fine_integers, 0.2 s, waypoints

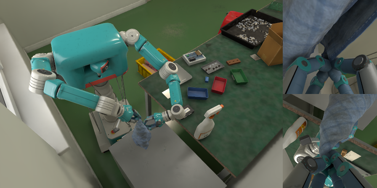R 551 88 966, 8 60 -80, -98 18 4, 0, tips 0 -2 123, 6 0 128, 0 4 127, -7 0 128. L 527 130 813, -24 -88 -40, -17 -37 91, 3, tips 0 9 120, 5 0 118, 0 -8 120, -4 0 118. Camera 1002 -49 1756, -58 22 -79, 41 91 -5
55130,8817,96612,-16560,20098,5940,0,0,-206,12322,584,0,12761,0,431,12714,-718,0,12791,52690,13025,81256,19630,-3233,-1290,340,0,913,12006,533,0,11837,0,-767,11957,-371,0,11782

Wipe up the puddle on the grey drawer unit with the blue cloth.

55131,8816,96622,-16564,20088,5941,0,0,2661,9899,-4089,0,8279,0,-4275,8348,4018,0,8238,52682,13029,81283,19626,-3235,-1293,32,0,813,12006,433,0,11837,0,-467,11857,-471,0,11882
